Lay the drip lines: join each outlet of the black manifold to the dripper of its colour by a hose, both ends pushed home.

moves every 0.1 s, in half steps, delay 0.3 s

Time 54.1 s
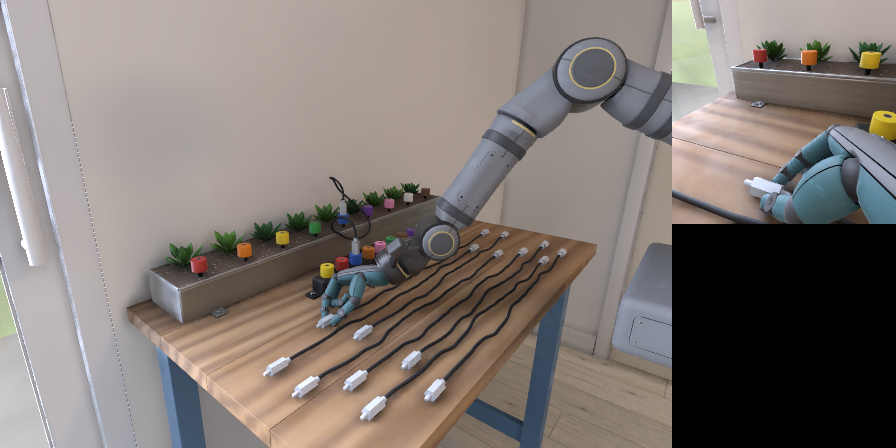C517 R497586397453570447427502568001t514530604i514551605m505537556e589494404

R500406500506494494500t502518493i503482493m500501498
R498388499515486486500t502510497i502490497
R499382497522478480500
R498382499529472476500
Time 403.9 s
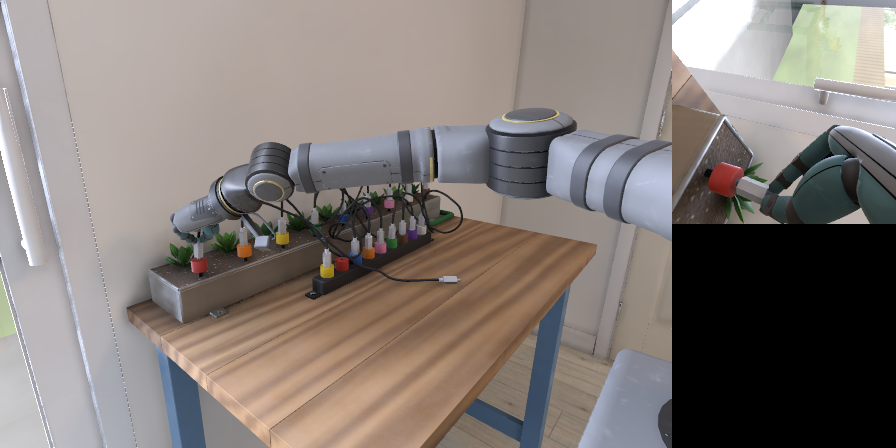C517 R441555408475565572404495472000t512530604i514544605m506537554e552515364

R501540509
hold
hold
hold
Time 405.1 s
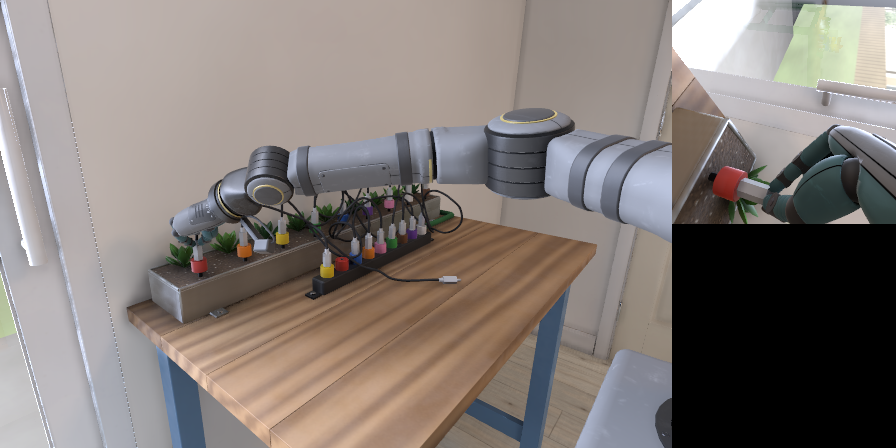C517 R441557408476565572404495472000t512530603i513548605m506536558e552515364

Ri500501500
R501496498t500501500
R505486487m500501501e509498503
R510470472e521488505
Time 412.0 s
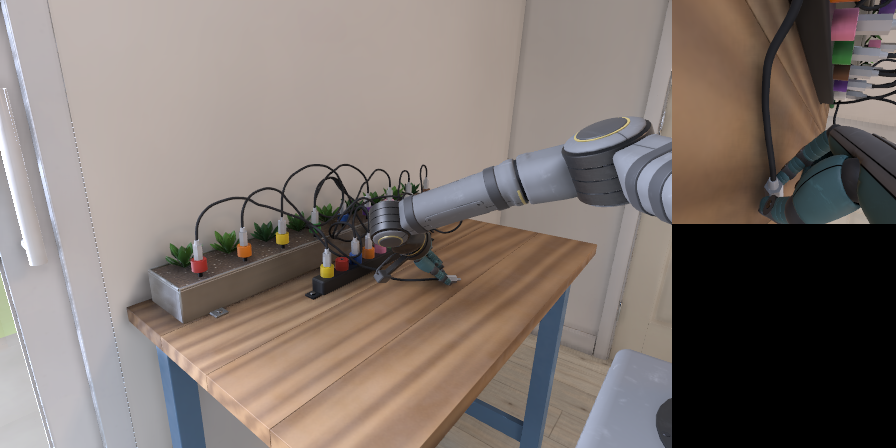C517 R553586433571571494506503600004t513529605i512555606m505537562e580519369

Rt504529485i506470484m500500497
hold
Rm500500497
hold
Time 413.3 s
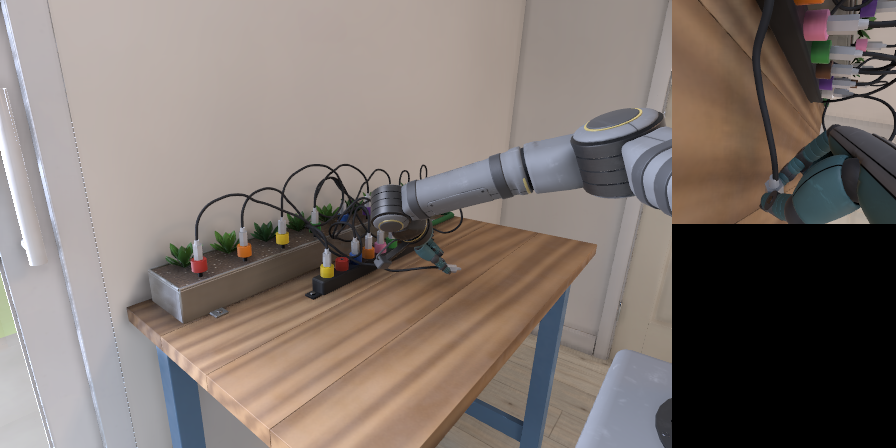C517 R553577433567574492507504600001t514531604i513552605m505537554e584514368

R481422500510520546500
R476430496512522546500
R471440492512522544500e527486490
R466446488512522544500e526494492
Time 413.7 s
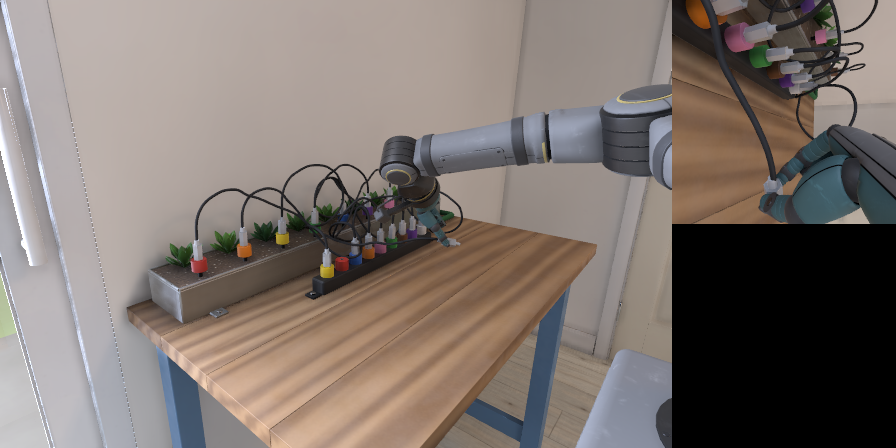C517 R551563434549587489517503599003t514530604i513552606m505538552e589508366

R463452485515520543500e526498492
R459456484515522543500e527498490
R458462481517522544500e524498491
R456466481517522544500e523504493
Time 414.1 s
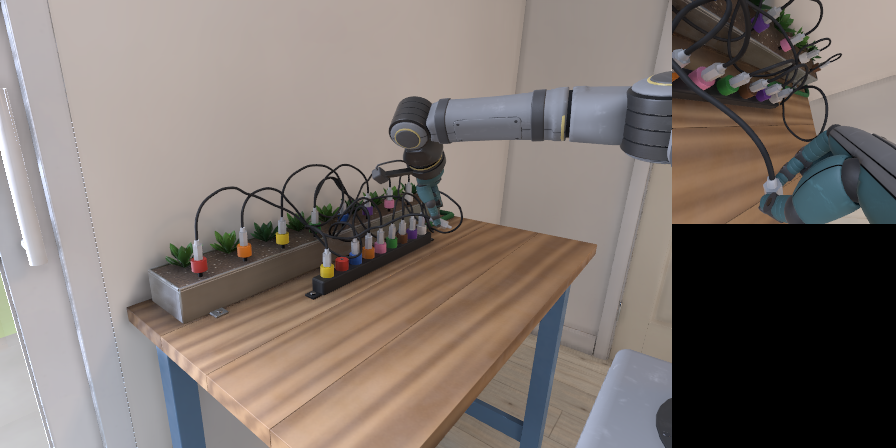C517 R546554432525596491527502596003t514530604i513552606m505538552e593506364

R453472482519520543500
R451476483519520543500
R446484484522520541500
R444492483522522541500
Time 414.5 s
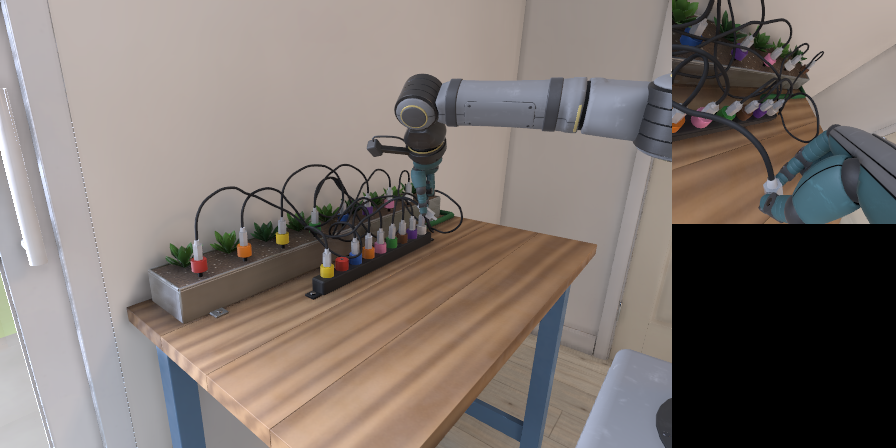C517 R539548430502600498538501593003t514530604i513552606m505538552e597506363

R442502484524522540500e505524504
R443514487524522540500
R442524491525520538500
R441534494525520538500
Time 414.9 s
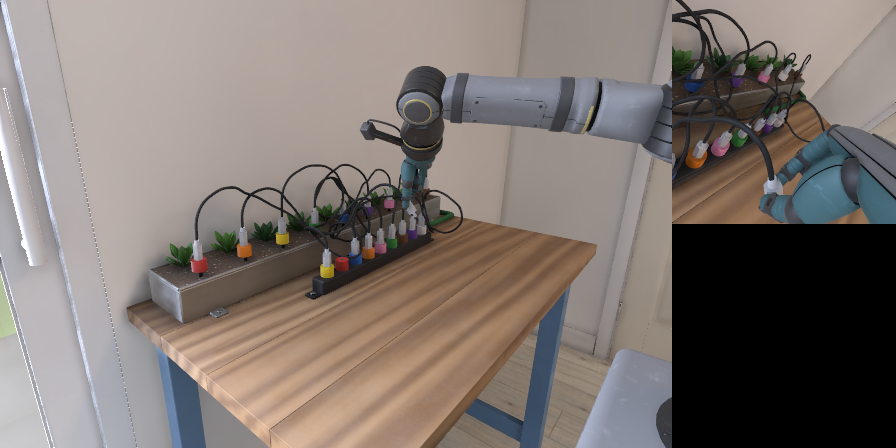C517 R530545428480597511548500588003t514530604i513552606m505538552e599508363

R439540498528520537500
R435546503528522537500
R432550513530522536500
R429554522529520533500e449554519
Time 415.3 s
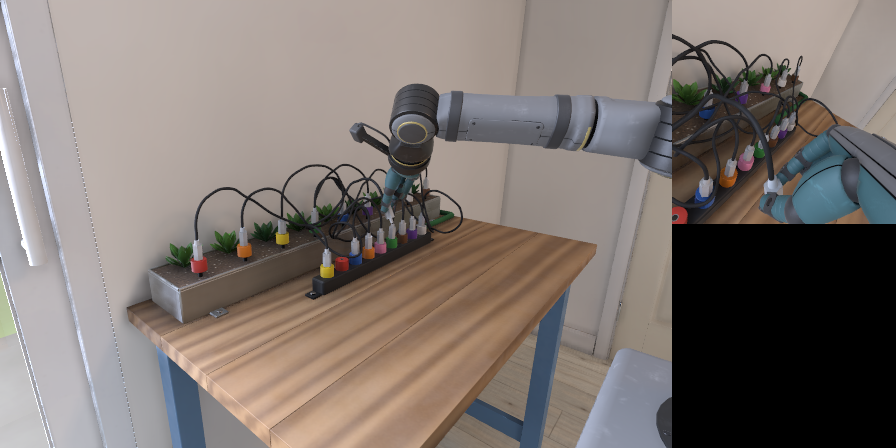C517 R521549427463589526558500582003t514530604i513552606m505538552e598513364

R434556532523514525500
R443558537515510518500t500512496i502488496
R460556531t500514494i502485494
R478552522t500516493i502483493
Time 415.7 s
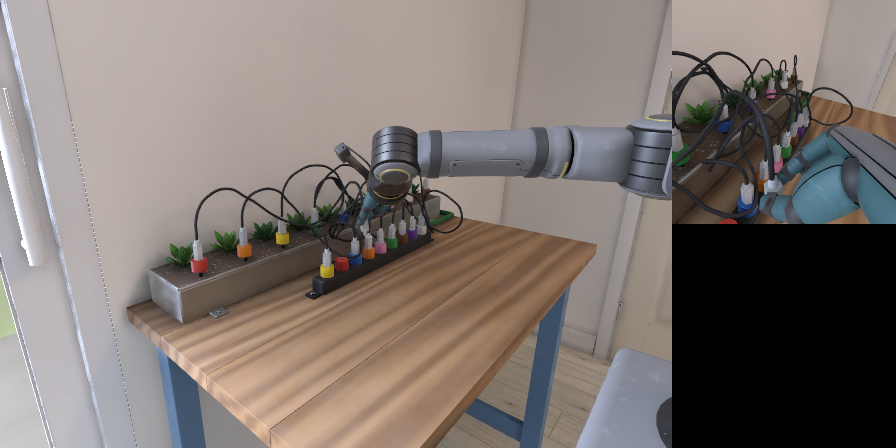C517 R510556429452576544567500574003t514530604i513552606m505538552e591520367

R490536509t500514494i502485494
Rt500509497i502491497
hold
hold
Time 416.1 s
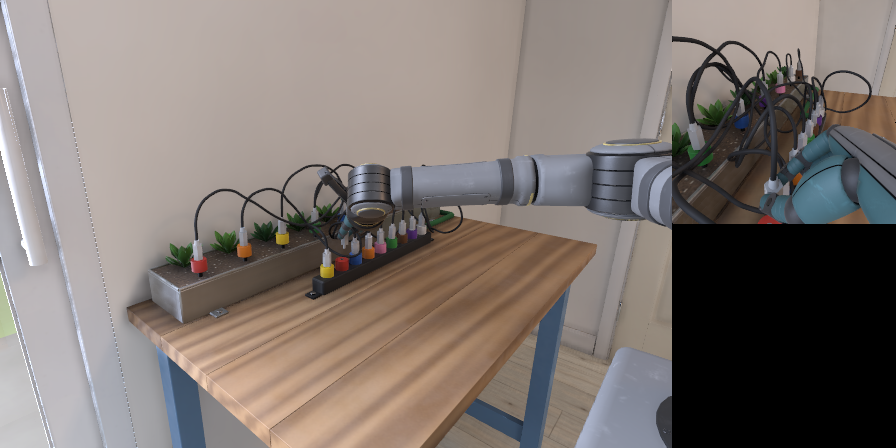C517 R503565434449571549569500572002t514530604i513551605m505538552e585525368

hold
R498502499501500496500
R496506499500500494500
R494508500501500492500
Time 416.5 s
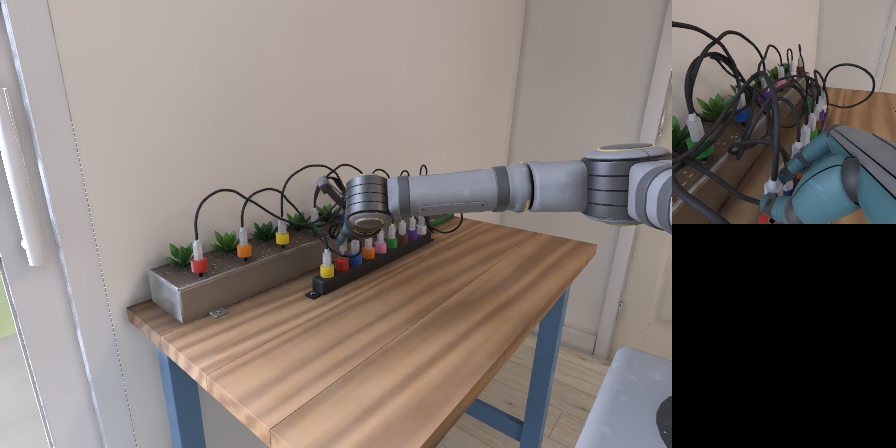C517 R503566434449571549569500572003t514530604i514552605m505538552e585525368

R494508500501500492500
R496508501500500494500
R500508500
R500508500
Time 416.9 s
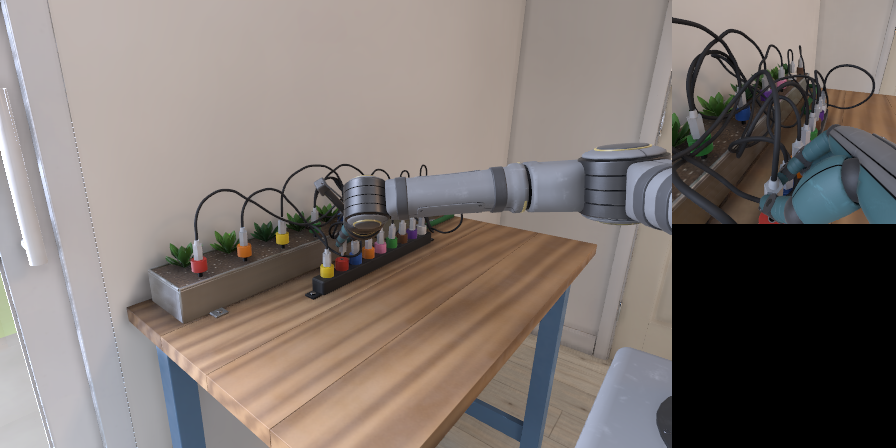C517 R503567434450572549569498572003t514530604i514552605m505538552e584525368

R500508500
R498508499
R498508499
hold
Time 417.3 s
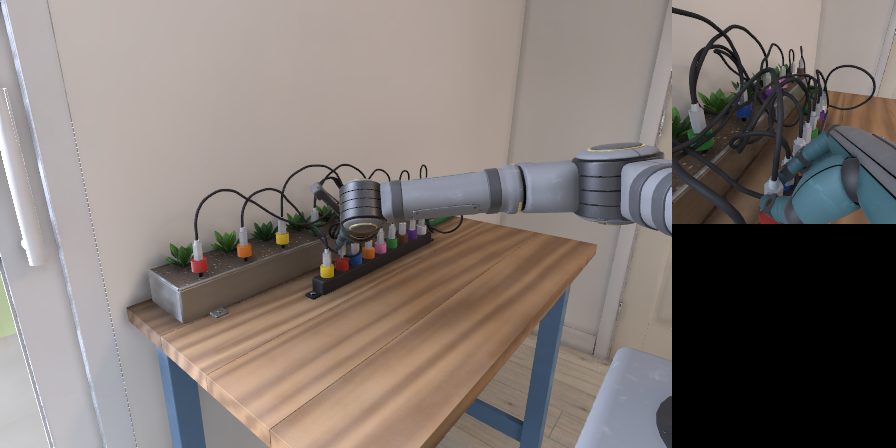C517 R502568434452573549569496572003t514530604i514552605m505538552e582525368

Rt499512496i501489496
Rt500515495i502486495
Rt500517494i502484494
Rt500519493i503482493
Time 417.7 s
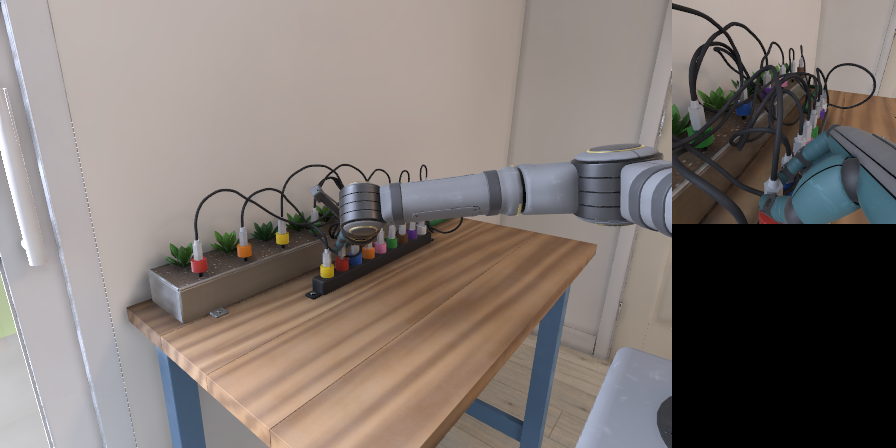C517 R502569434452573549569496572003t515530604i514552605m505538552e582525368

Rt500521491i503480491
Rt501525488i504475488
R498506499t502530483i504470483
R498508499t502531483i503469483
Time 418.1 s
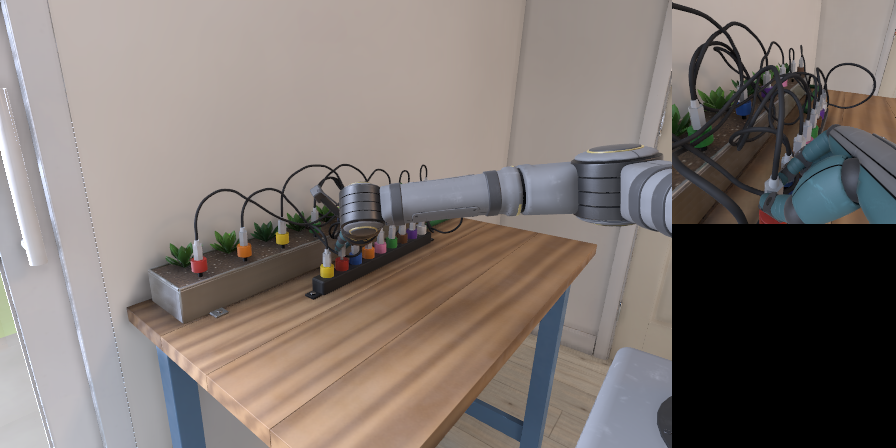C517 R502569434452573549569496572002t515531604i514552605m505538552e582525368

R496512499
R494514498i505469482
R494516498
R494518498
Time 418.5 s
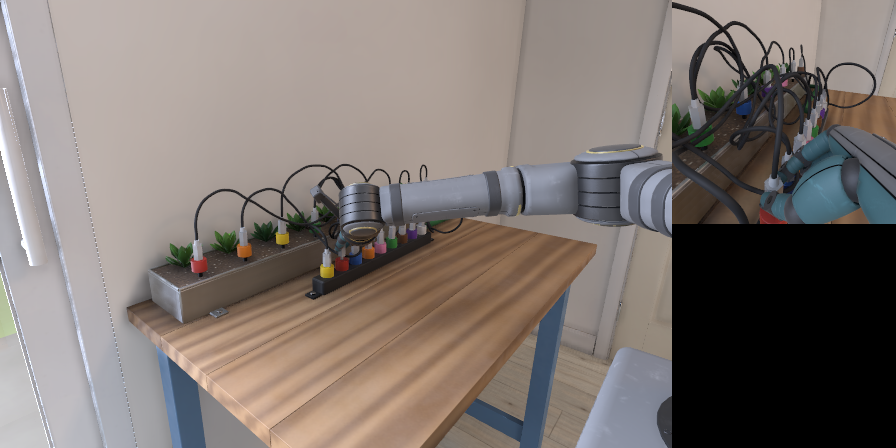C517 R502569434452573549569496572000t515532604i514552605m505538552e582525368

R494520498
R492522497
hold
hold
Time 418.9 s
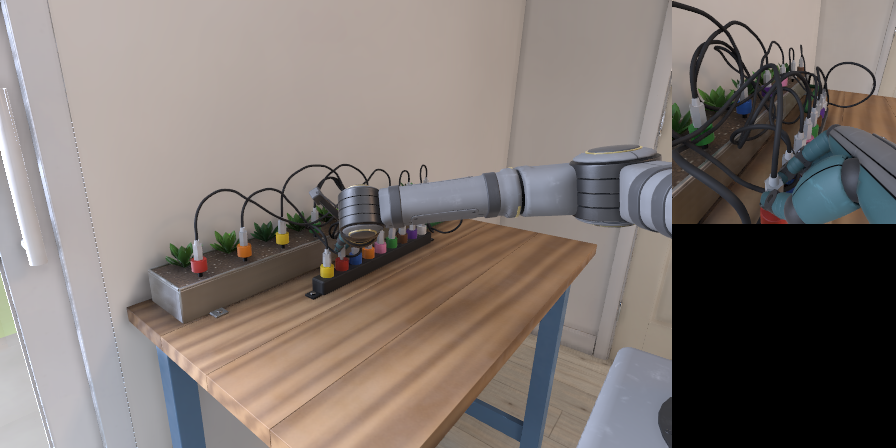C517 R502570434452572550569496572000t515532604i514552605m505538552e581526368

hold
R497508501
R501502503t502524488i504475488e504508499
R501500503t500509497i501491497e504506499
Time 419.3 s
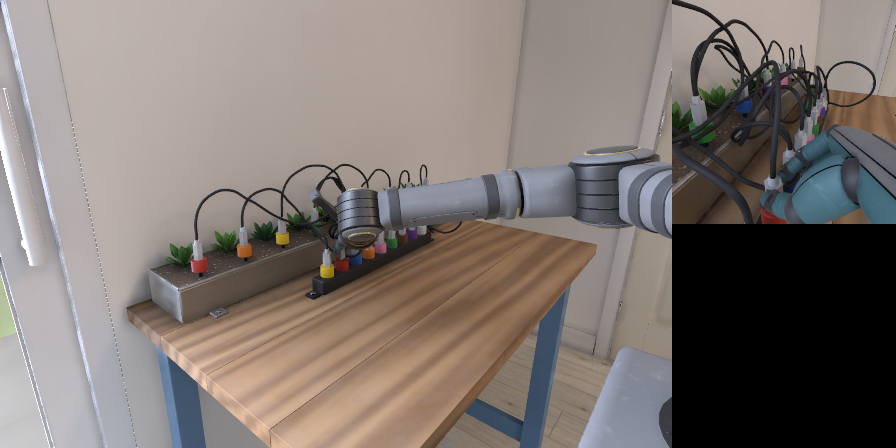C517 R502570433452572550569495572000t515532604i514552605m505538552e581526368

Rt500499500i500501500
Rt500499500i501501500
Rt500498500i500501500
Rt500498500i500501500
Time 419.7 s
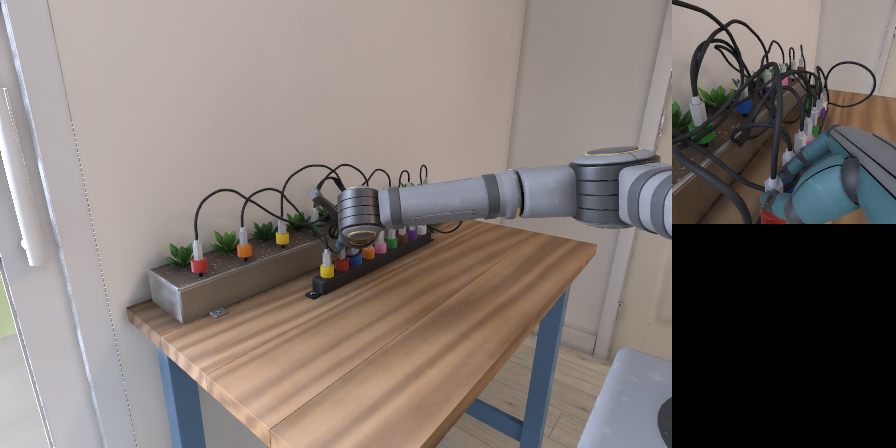C517 R502570434452573549569496572002t515531604i514552605m505538552e582527368

Ri500502500
hold
R500498500
R502490501
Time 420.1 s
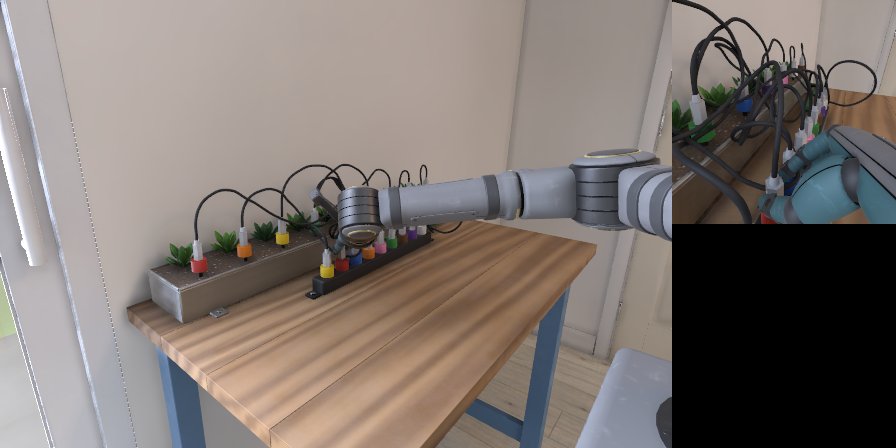C517 R502570434452573549569496572005t515529604i514555605m505538552e582527368

R503482503501500498500i500499500
R503476503503500499500
R503474503
R501480503503500499500
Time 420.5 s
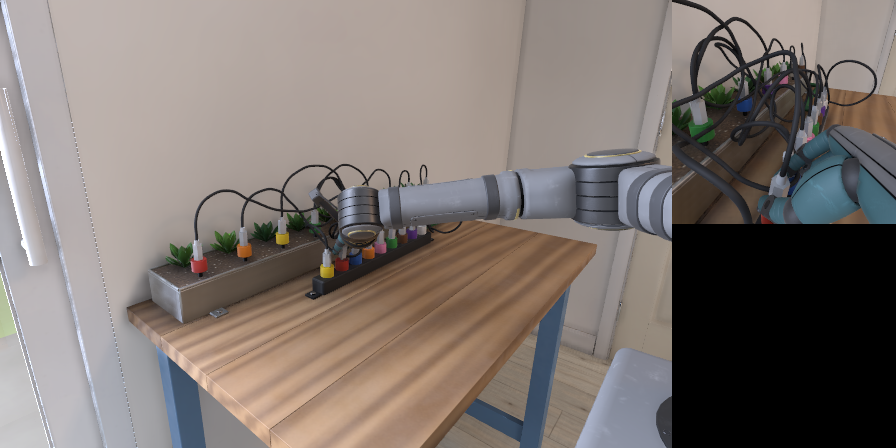C517 R502570434452573549569496572007t515528604i514556605m505538552e582526368

Rt499496500m500499504
Ri499499500m500500505
Rt498496500i499500500m500500505
Rm500500503
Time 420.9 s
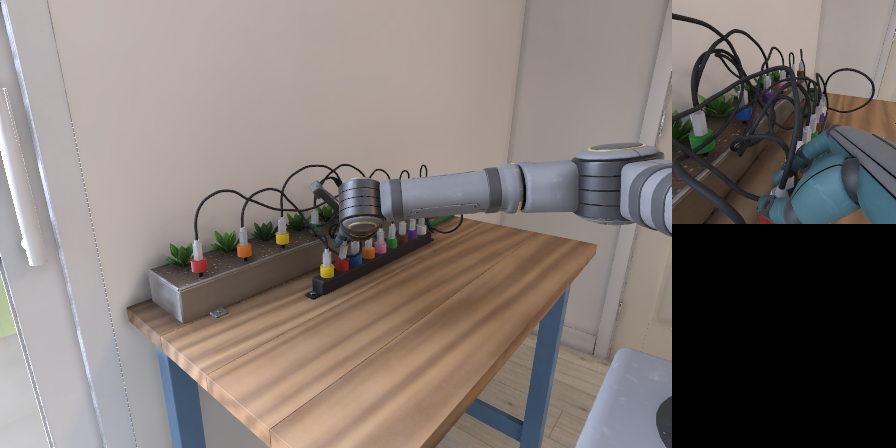C517 R502567434453573550569495572006t515528604i514555605m505538552e582525368

Rm500500502
R502500501m500500502
R509502499
R514502496t500502500i500498500m500499504
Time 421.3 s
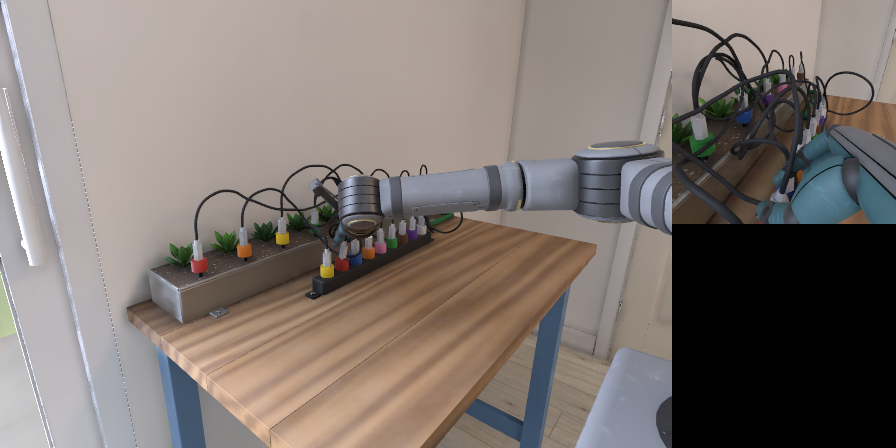C517 R502566434453573550569495572010t513524604i513556605m505537558e582524368

R514502496t500504500i500496500
Ri500496500
R504500499i500496500
Rt499503500i500495500
Ri500495500
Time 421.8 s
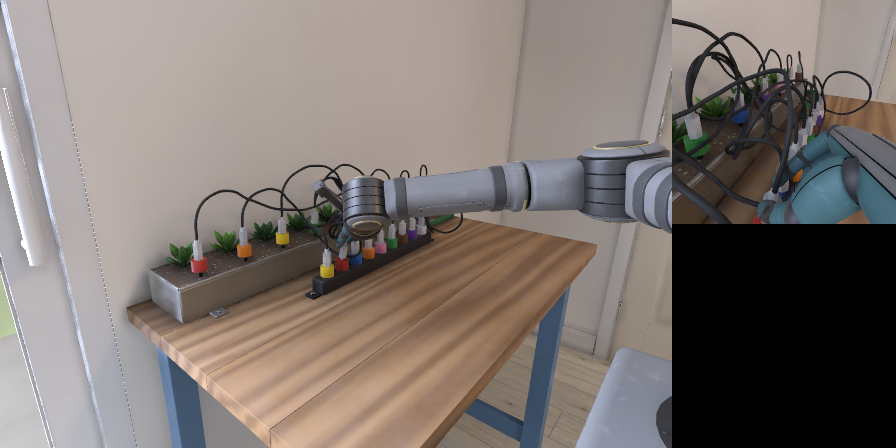C517 R504566434453573550569495572006t513527604i513553605m505536562e584524368

Rt500503500i501495500
Rt500499500i500498499
Rt501506498i501493497m500500499
Rt501513495i502487494m500500497
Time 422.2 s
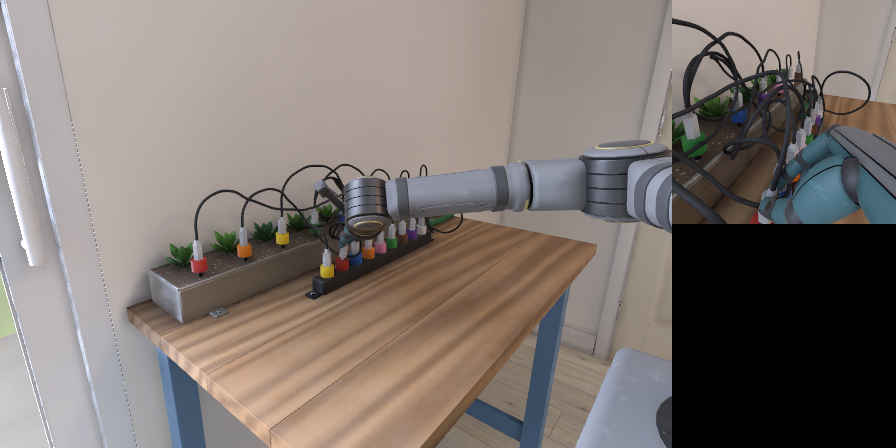C517 R505566434453573550569495572002t513528604i513549606m505536562e584524368

Rt502517493i503484493
R495500502t501515495m500500497
R490500505t500511496i502489495m500500497
R490502505t500512496i502487495
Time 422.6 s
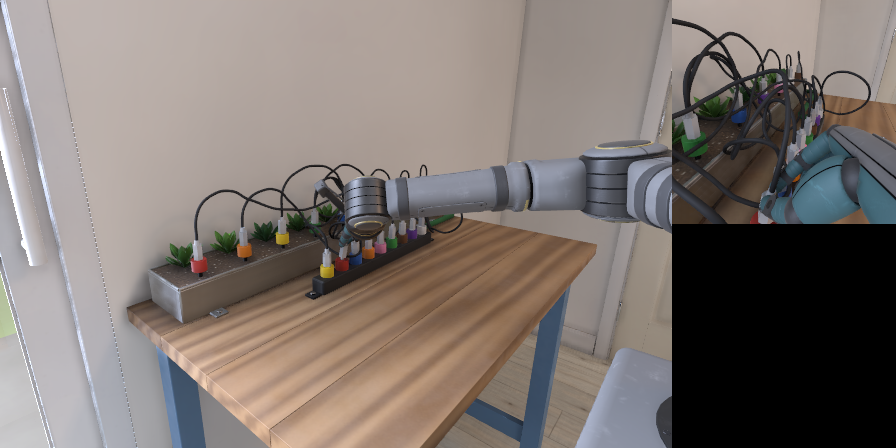C517 R504566434453573550569495572000t514531603i514545604m505536560e584524368

R492506504t501513495i503486494m500500497
R495510502
R496514501t500514495i502485494m500500497
R497514501
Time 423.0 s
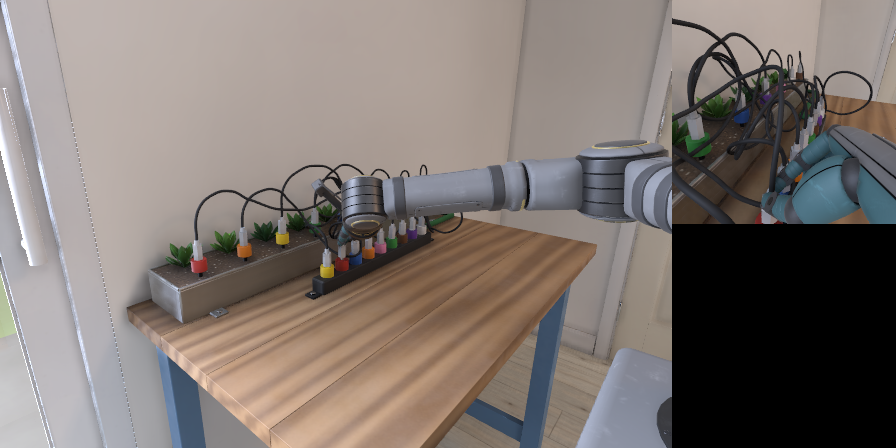C517 R503566434453573550569495572000t514531603i515545604m505537557e583524368

R499516502
R499520502m500501498
R497524501
R497526501
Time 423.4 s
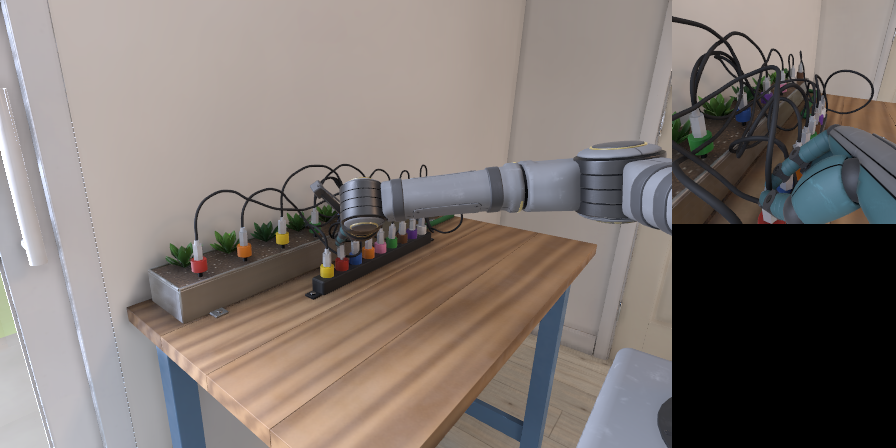C517 R503567434453572550569495572000t516532603i517546605m505537554e582525368

R497530503
R497532503
R497534503
R497534501
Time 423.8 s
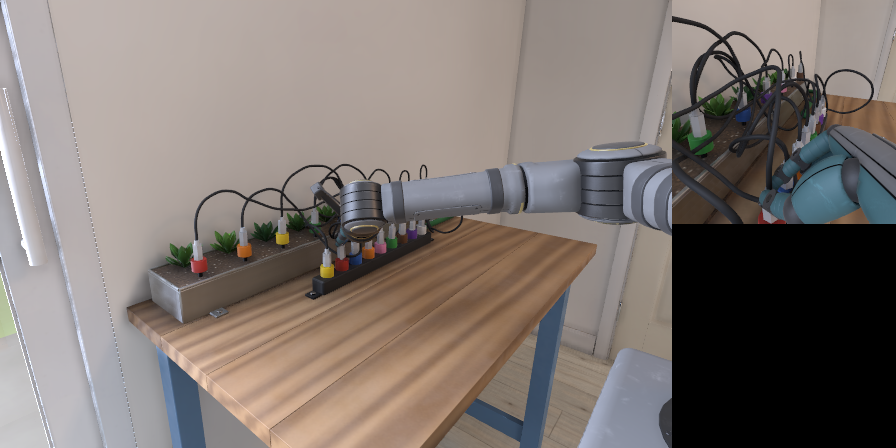C517 R503567434453572551569494572000t517532603i517546605m505538553e582525368

hold
hold
hold
R500512500
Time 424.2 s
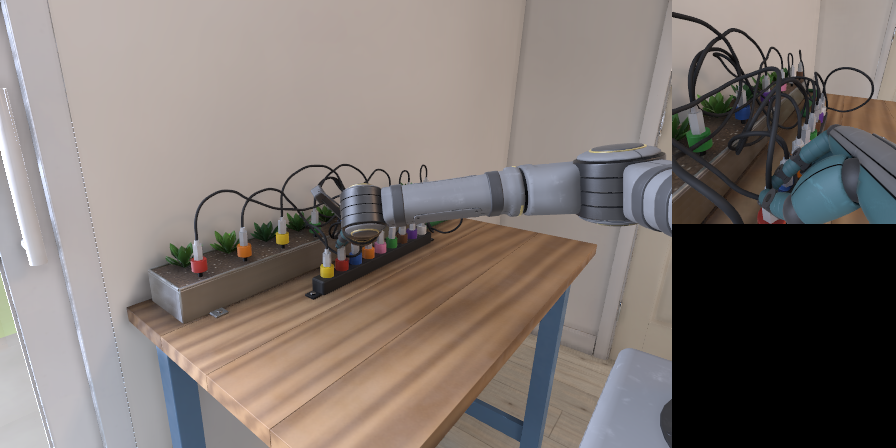C517 R503568434453572551569494572000t517532603i517546605m505538553e582525368

R504500499t498514495i500484492
R504496499t497508497i499489495m500500502
Rt496498500i498501499m500499506
Rt497491501i498511501m500499505
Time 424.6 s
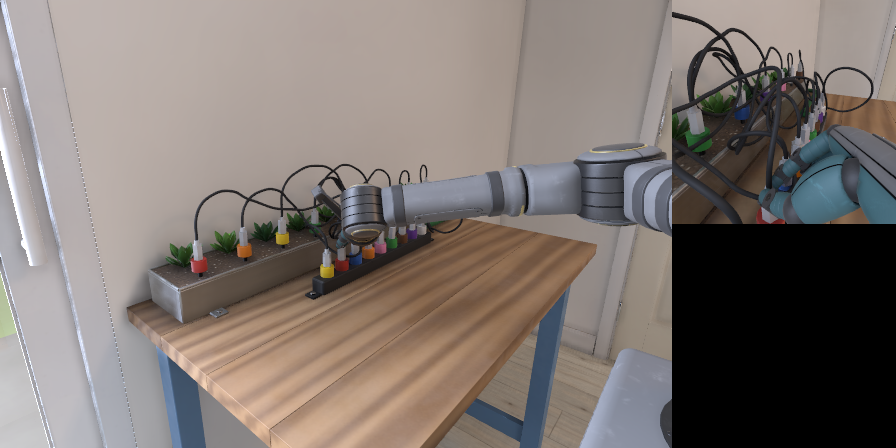C517 R503568434453572551569494572000t517532603i516546605m505538553e583525368

Rt497490501i498512501m500499507
Rt497489501i498511500
Rt499494500i500505500m500500504
Rt500498500i500501500
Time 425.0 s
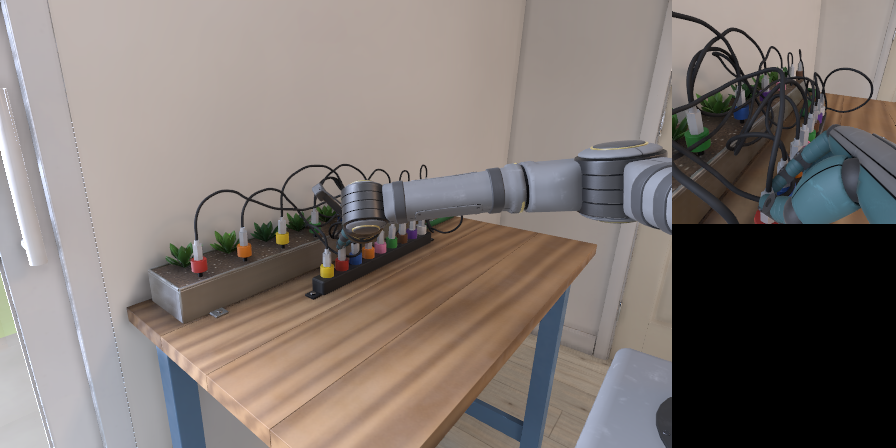C517 R504568434453573550569495572007t513525604i513553606m505536558e583524368

R501498498t500501500e500506500
R510486491e513502498
R519470481t500501500
R532446469
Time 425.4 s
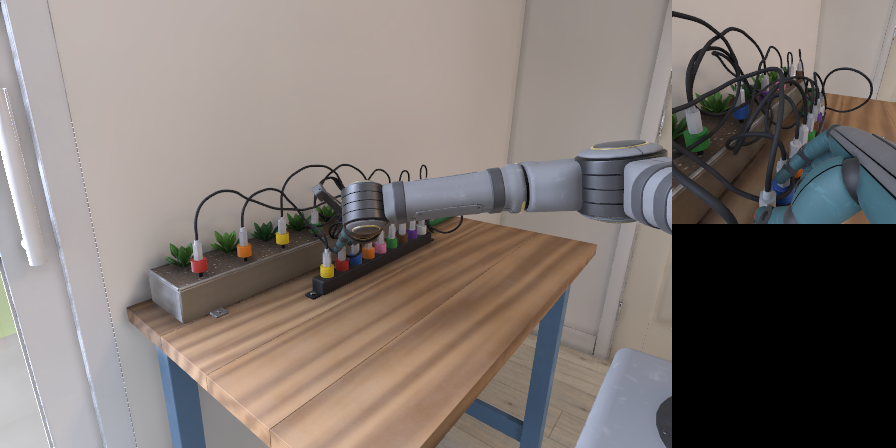C517 R504568434453573550569495572015t512520604i513558606m505536562e583524368

R540428459
R547410450
R550394447t500498500i500502500e563454482
R556388443t500492500i500508500e567456477
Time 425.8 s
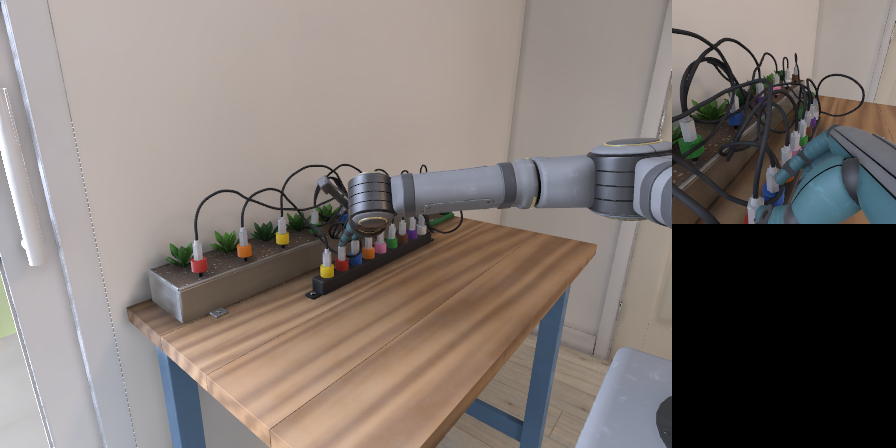C517 R507562430453573550569495572014t512521605i513558606m505536562e588522368

R562390437t500487500i500513500
R574410426t500483500i500517500
R585436417t500481500i500518500
R589464414t500481499i500518498e590490448
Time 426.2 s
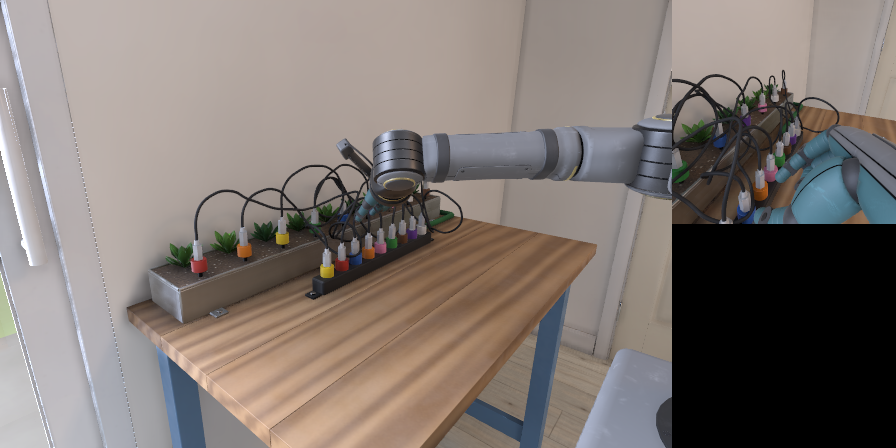C517 R516545421453573550569495572023t512515605i513564606m505536562e598515364

R585482417t500485499i500513498e586500445
R573494430e574510449
R558500442
R538502462498500499500
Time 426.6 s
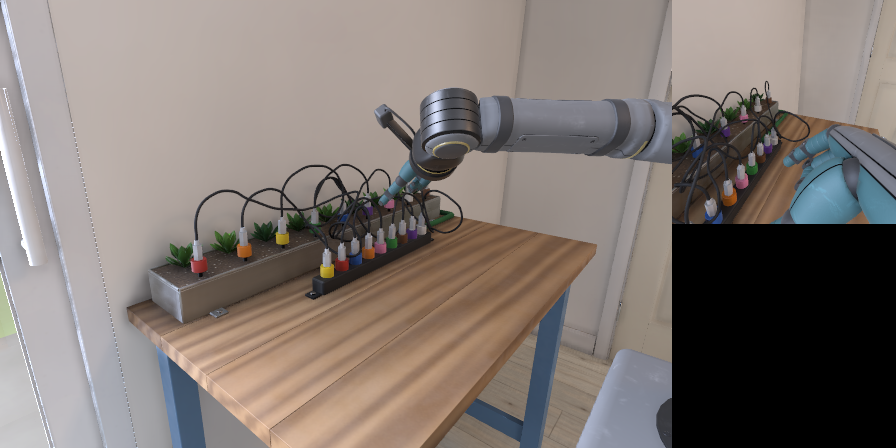C517 R529537409453572550569494572055t512493604i513586605m505536562e612512357

hold
hold
hold
hold
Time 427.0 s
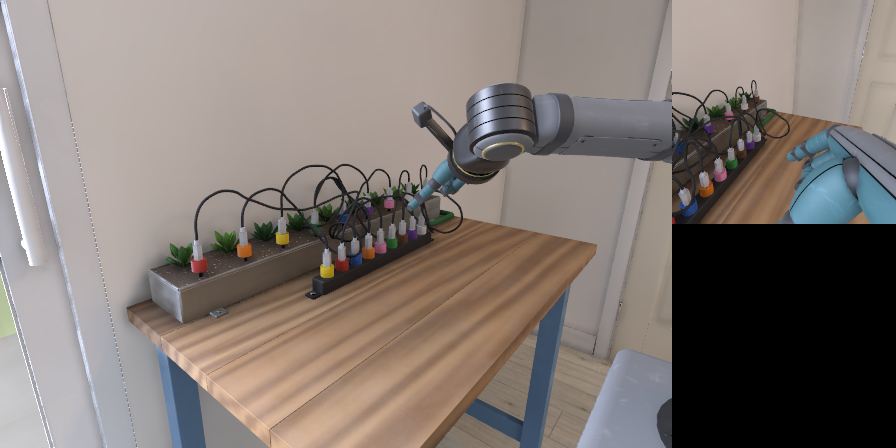C517 R537537401453573550569495572060t512490603i513589604m505536562e620513351

hold
hold
hold
R497500501
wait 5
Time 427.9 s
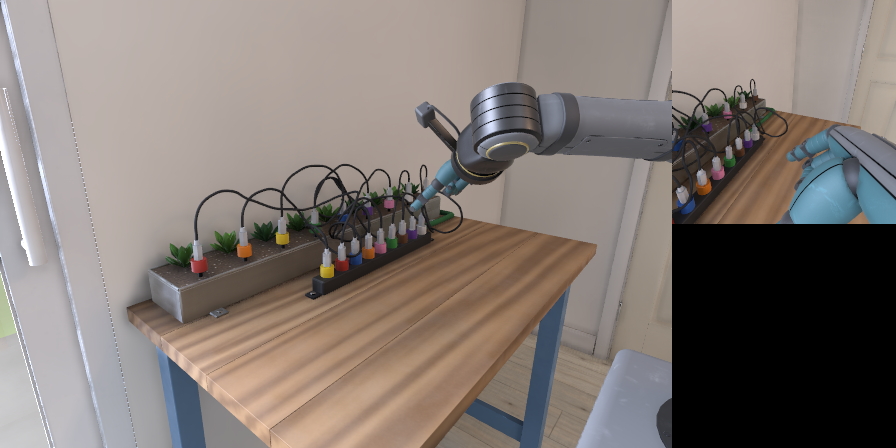C517 R537537401453573550569495572060t512490603i513589604m505536562e620513351

hold
hold
hold
R499500502
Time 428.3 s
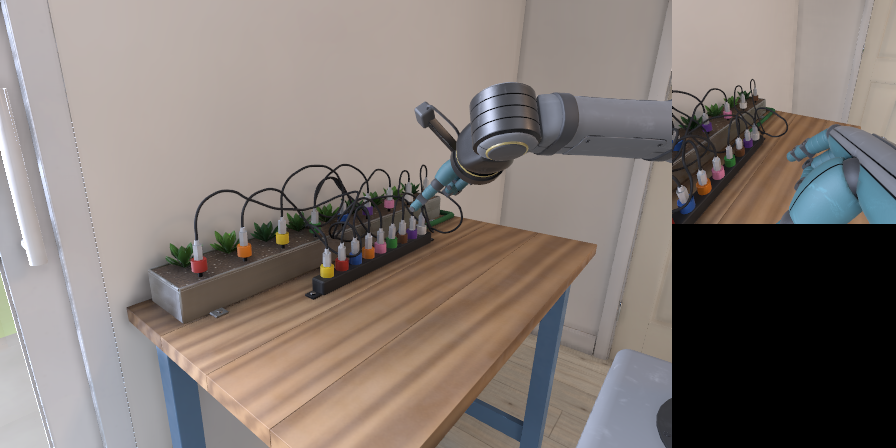C517 R537537401453573550569495572060t512490603i513589604m505536562e620513351

hold
hold
hold
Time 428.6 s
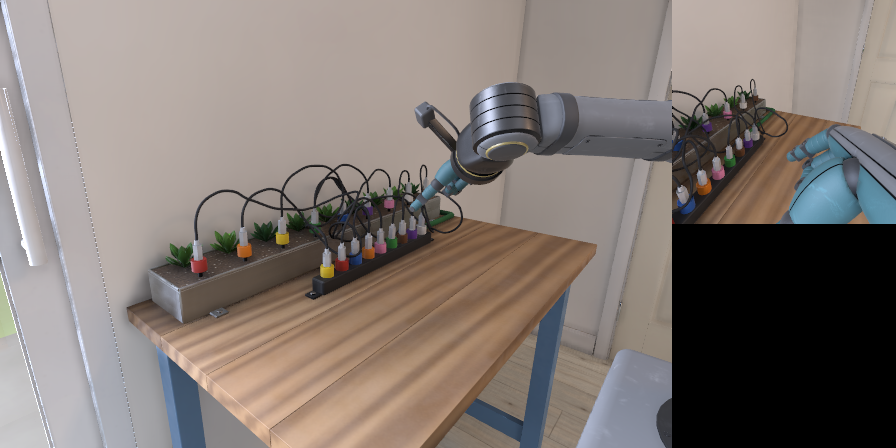C517 R537537401453573550569495572060t512490603i513589604m505536562e620513351

hold
hold
hold
hold
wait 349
done
